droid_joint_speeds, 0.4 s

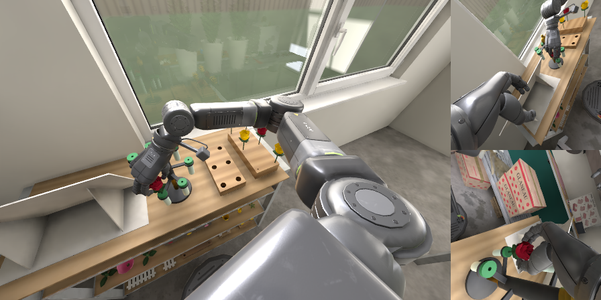R joints 79 39 -77 116 95 -60 -42, 372 -13 192, 27 11 -96, -35 94 1, 40, tips 15 18 124, 23 73 125, 6 74 125, -10 41 61, -22 40 55. L joints 108 81 -63 118 116 -90 2, 313 299 402, 0 0 -100, -71 71 0, 46, tips 15 -16 124, 24 -77 125, 6 -78 125, -10 -40 66, -21 -39 59. Torso joints 378. Base. Head -35 47. Camera 57 -45 590, 56 -40 -73, -58 -82 0

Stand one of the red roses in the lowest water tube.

[0.00, 0.00, 0.00, 0.00, 0.00, 0.00, 0.00, 0.59, -0.003, -0.010, 0.001, 0.000, 0.003, -0.001, 0.000, 0.004, 0.001, 0.000, 0.000, 0.000, 0.000, 0.000, 0.000, 0.00, 0.00, 0.00, 0.00, 0.00, 0.00, 0.00, 0.51, 0.000, 0.000, 0.000, 0.000, 0.000, 0.000, 0.000, 0.000, 0.000, 0.000, 0.000, 0.000, 0.000, 0.000, 0.000, 0.000, 0.000, 0.000, 0.000, 0.00, 0.00]
